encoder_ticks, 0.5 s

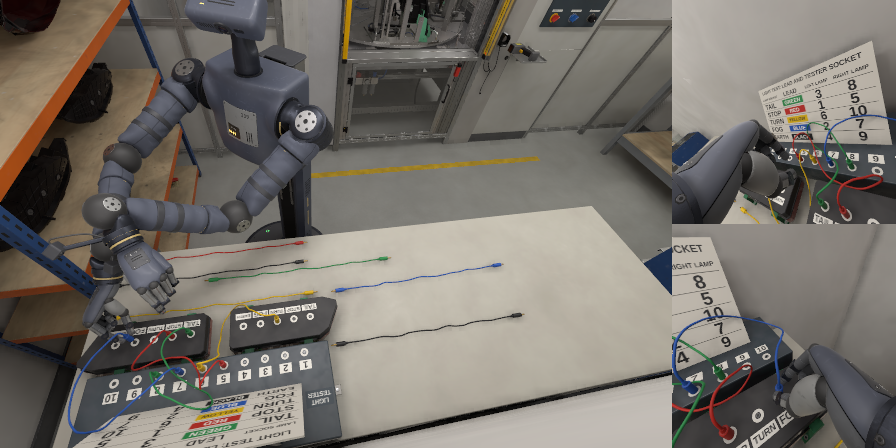R joints 69 6 -75 58 42 -43 83, 720 93 122, 10 60 -80, 98 -17 0, 1, tips 14 35 125, 16 58 126, 6 45 64, -10 43 57, -21 41 52. L joints 54 -14 -14 77 -60 -115 64, 636 195 263, 19 26 -95, -19 -94 -30, 6, tips 15 -31 124, 15 -62 125, 7 -44 75, -10 -40 66, -21 -39 59. Torso joints 741. Base. Camera 682 621 908, -55 -26 -79, -50 86 6
2834,2117,1197,2713,2528,1554,2990,1,14,35,125,16,58,126,6,45,64,-10,43,57,-21,41,52,2665,1887,1893,2924,1364,739,2772,6,15,-31,124,15,-62,125,7,-44,75,-10,-40,66,-21,-39,59,741,0,0,2048

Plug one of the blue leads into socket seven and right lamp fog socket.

2824,2115,1197,2699,2525,1569,2983,0,16,45,122,18,47,123,6,45,64,-10,43,57,-22,42,51,2665,1887,1893,2924,1364,739,2773,6,15,-32,124,15,-62,125,7,-44,75,-10,-40,66,-21,-39,59,741,0,0,2048
